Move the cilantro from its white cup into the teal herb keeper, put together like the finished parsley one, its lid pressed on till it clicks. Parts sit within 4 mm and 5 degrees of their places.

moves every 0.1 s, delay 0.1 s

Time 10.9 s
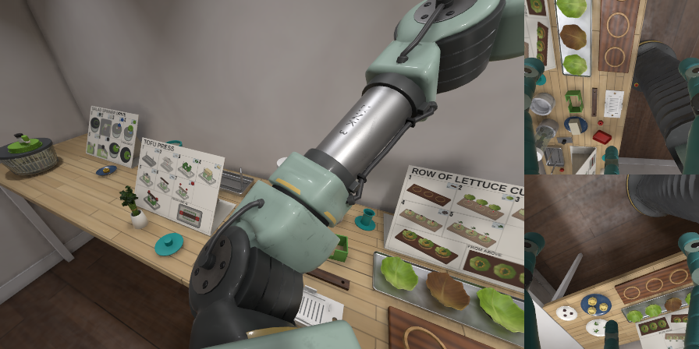C533 R591547181499600500486500599142t500418647i571541647m429541647e552498124 L609539293500600500515500401142t500581647i570460647m430460647e552502329 E580534

L484532525500485500500t500488500i490506500m510506500
L475540533500481500500t500491500i491505500m509505500
L465543537500477500500t500494500i490506500m510506500
L457543538500476500500t500495500i490506500m510506500
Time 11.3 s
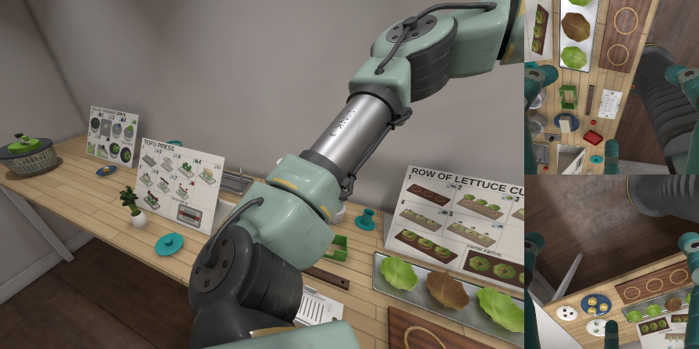C533 R591547181499600500486500599142t500418647i571541647m429541647e552498124 L604550301500600500533500405115t500567647i556468647m444468647e549510342 E580534

L451540537500475500500t500495500i491505500m509505500
L448538536500475500500t500493500i490506500m510506500
L447537535500475500500t500492500i490506500m510506500
L447537535500475500500t500492500i490506500m510506500
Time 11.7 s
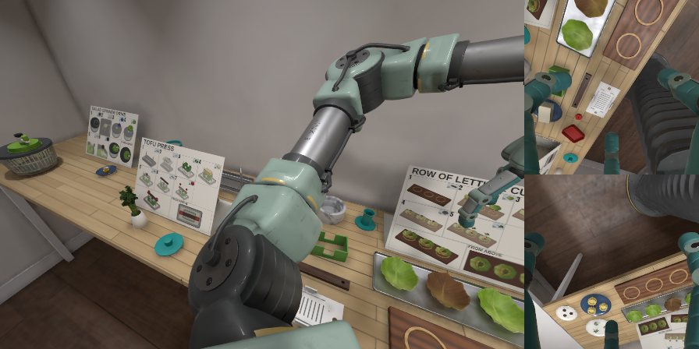C534 R591547181499600500486500599142t500418647i571541647m429541647e552498124 L589563313500600500557500418090t500558647i544475647m456475647e537520358 E580534

L448537536500475500500t500491500i491505500m509505500
L449538537500474500500t500491500i496502500m504502500
L452539539500474500500t500492500i496502500m504502500
L455540541500474501500t500494500i499501500m501501500
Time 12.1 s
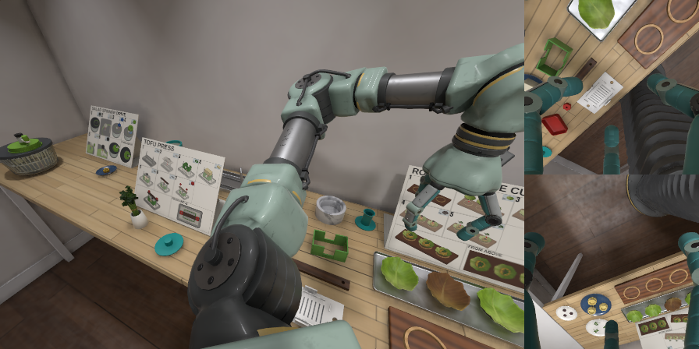C534 R592547181499600500486500599142t500418647i571541647m429541647e552498124 L574575325501600500577500436072t500547647i536479647m464479647e522532370 E580534

L461542544500475501500t500494499i489506498m511506498
L467544547500475501500t500497500i499501500m501501500
L477545550500475500500t500494499i494503499m506503499
L485546552500475500500t500497500i504498500m496498500
